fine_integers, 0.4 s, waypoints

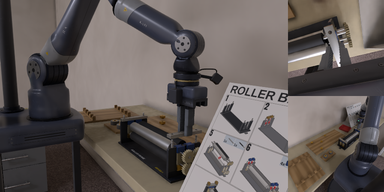R 327 -452 130, 0 0 -100, 0 -100 0, 17. Base. Camera -94 -979 337, 48 86 -17, 87 -49 0
32681,-45202,13045,-31407,-31,48,1737,0,0,0

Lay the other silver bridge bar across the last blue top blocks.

32692,-45242,12147,-31407,-28,46,837,3,6,3
